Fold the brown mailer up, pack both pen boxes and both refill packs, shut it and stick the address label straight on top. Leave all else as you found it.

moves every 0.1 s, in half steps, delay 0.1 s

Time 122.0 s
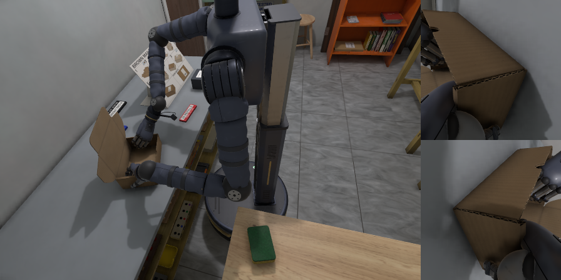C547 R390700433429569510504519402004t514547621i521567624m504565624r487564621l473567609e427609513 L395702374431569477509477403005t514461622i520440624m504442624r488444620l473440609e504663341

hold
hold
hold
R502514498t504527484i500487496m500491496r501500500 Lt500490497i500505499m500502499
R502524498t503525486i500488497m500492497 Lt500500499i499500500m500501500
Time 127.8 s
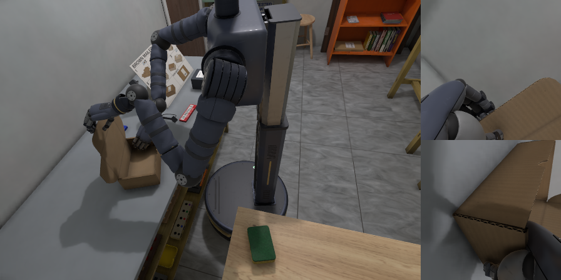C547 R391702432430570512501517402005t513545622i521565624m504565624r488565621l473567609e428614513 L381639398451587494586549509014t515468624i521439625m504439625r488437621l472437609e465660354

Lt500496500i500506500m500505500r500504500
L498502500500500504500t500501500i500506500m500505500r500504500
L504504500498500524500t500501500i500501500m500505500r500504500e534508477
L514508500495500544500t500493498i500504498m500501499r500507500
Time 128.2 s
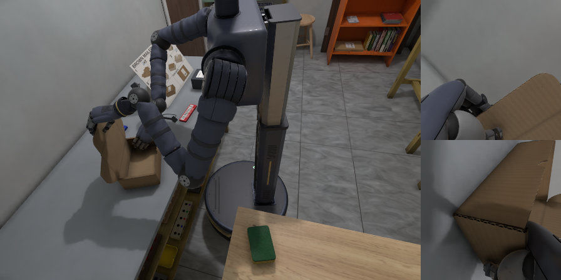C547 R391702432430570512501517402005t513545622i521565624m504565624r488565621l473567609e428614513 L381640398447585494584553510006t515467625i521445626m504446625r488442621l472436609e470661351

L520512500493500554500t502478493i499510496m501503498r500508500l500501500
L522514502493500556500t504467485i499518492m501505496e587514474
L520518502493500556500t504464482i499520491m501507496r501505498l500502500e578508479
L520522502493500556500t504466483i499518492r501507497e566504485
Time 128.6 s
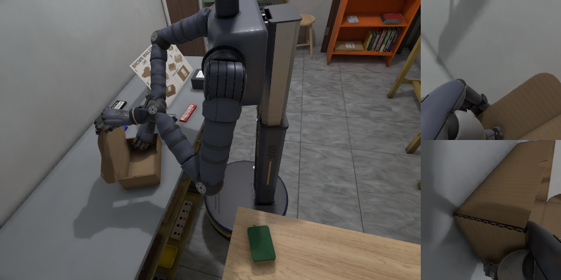C547 R391702432430570512501517402005t513545622i521565624m504565624r488565621l473567609e428614513 L385641398419558491558581507001t515464624i521448624m504448624r487447623l472437609e487664346

L522526502493500554500i499515494e546500487
L522530502495502550500r501507497l500501500
L518538502497502534500l501501500
L514544502498500518500
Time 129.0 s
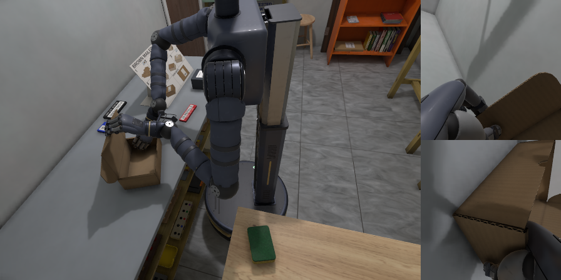C547 R391702432430570512501518402005t513545622i521565624m504565624r488565621l473567609e428614513 L390645399404525489525597503000t515461623i517448624m505447624r487447622l472438609e494664343

L504548500500500506500t504472486i503517492m500509495r502509496l500501500
R500514502 L496550500
L492536500
hold
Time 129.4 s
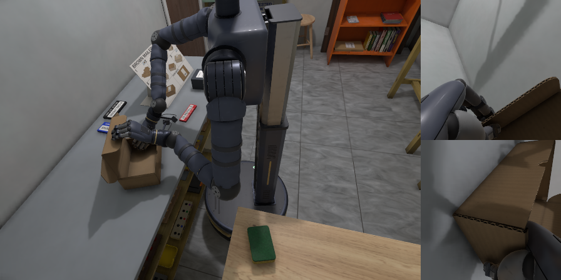C547 R391702432430570512501517402005t513545622i521565624m504565624r488565621l473567609e428614513 L391652399402519489519598502000t515460623i518447625m504447624r488448622l472440609e494664343

L494518500l501501500
hold
hold
hold
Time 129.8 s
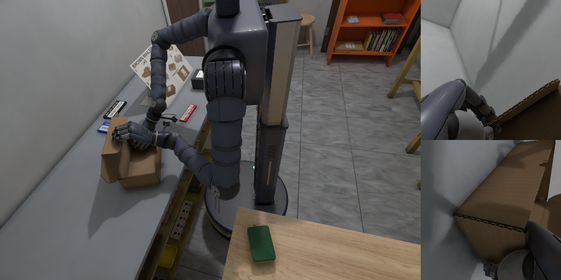C547 R391702432430570512501517402005t513545622i521565624m504565624r488565621l473567609e428614513 L391652399402518489518598502000t515460623i519447625m504447624r488448622l473440609e494664343

Re524540520
Re541564533
Re549572533
Re553574529
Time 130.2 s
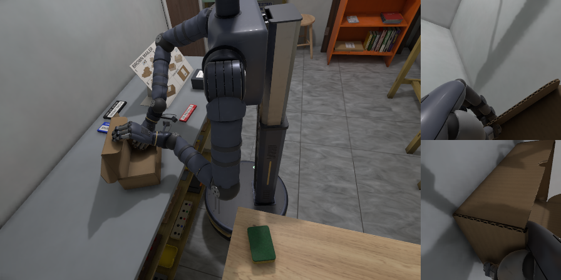C547 R391702432430570512501517402005t513545622i521565624m504565624r488564621l473567609e434621517 L391652399402518489518598502000t515460623i519447625m504447624r488448622l473441609e494664343

Rt506522489r499499500e556574525
Re560572519
Re562572513
Re564570507
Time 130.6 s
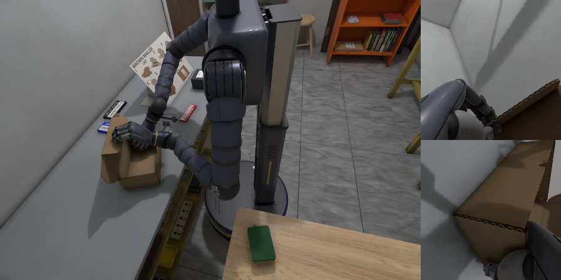C547 R391702432430570512501517402005t513545622i521565624m504565624r487564621l473567609e443634521 L391652399402518489518598502000t515460623i519447625m504446624r488448622l473441609e494664343

Rt505522489e564568501 Lt502472486m500509496r501509495l500501500
Re566566495
Re568566489
Re570564483
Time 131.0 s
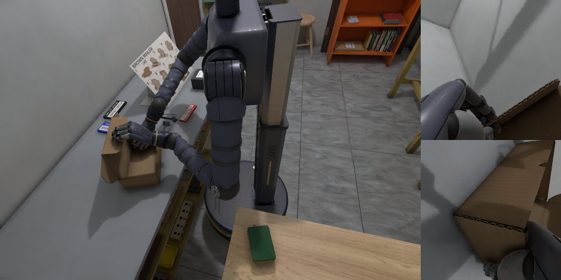C547 R391702432430570511501517402005t513545622i521565624m504565624r487564621l473567609e452643521 L391652399402518489518598502000t515460623i519447625m503446624r487448622l473441609e494664343

R500512502e570560477
Re573558471
Re573556465
Re573552459 L496516500
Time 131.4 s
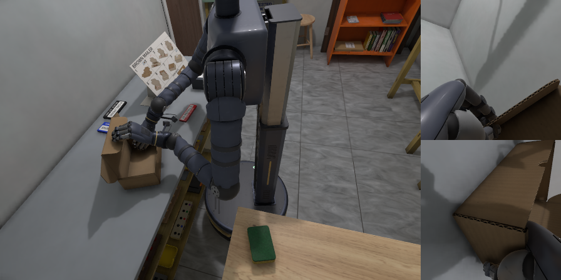C547 R391702432430570511501517402005t513545622i521565624m504565624r487564621l473567609e464654516 L391652399402518489518598501000t515460623i519447625m503446624r487448621l473441609e494664343

Re573546451
Re565538451
R500514502
hold
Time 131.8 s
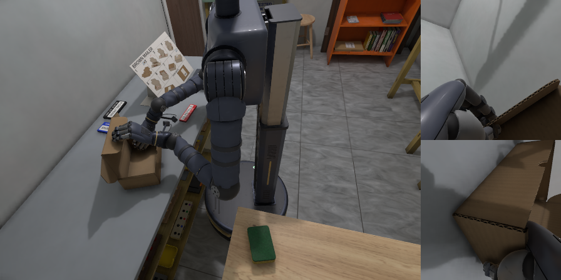C547 R391702432430570511501517401005t513545622i521565624m504565624r487564621l473567609e477663507 L391652399402518489518598501000t515460623i519447625m503446624r487448621l473441609e494664343

hold
L496502500500500500500
hold
Lt502472487i501516493r502508496l500501500
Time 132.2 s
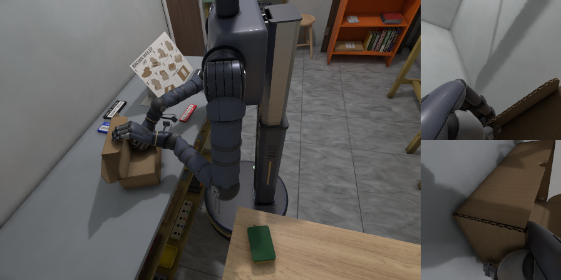C547 R391702432430570511501517402005t513545622i521565624m504565624r487564621l473567609e477664506 L391652399402517489517599501000t515460623i519448624m503448624r487449621l473442609e494664342

hold
L498502500500500500500
Lt501472486i500514494m502507497l500501500
hold
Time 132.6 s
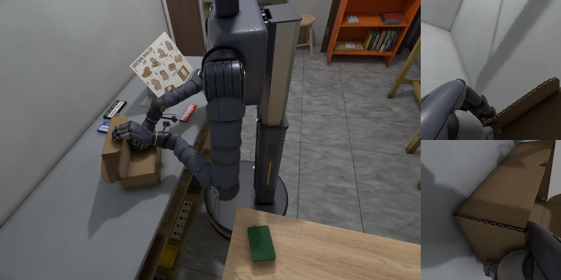C547 R391702432430570511501517402005t513545622i521565624m504565624r487564621l473567609e477664506 L391651399402517489517599500000t515461624i520448625m503448623r488449621l473442609e494664342

hold
hold
Rt504522489 L498502500500500500500m500508496l500501500
hold
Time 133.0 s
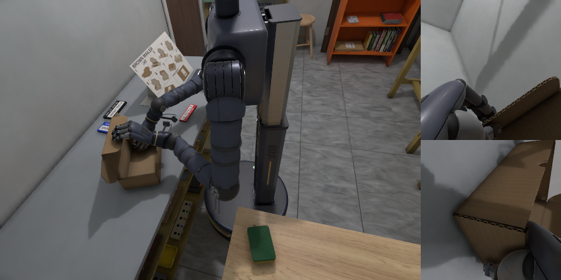C547 R391702432430570511501517402005t513545622i521565624m504565624r487564621l473567609e477664506 L391651399402516489516599500000t515460624i521448625m505448624r488449621l473443609e494663342

hold
hold
R500508502500496506500t504520491 L494514500504500494500t501475488i499512495m500507497r501507496l500501500
R500504502498492506500t502509496i500498499m500498499r500499500 L492524502506500490500t500488496i500506498m500503499r501503498
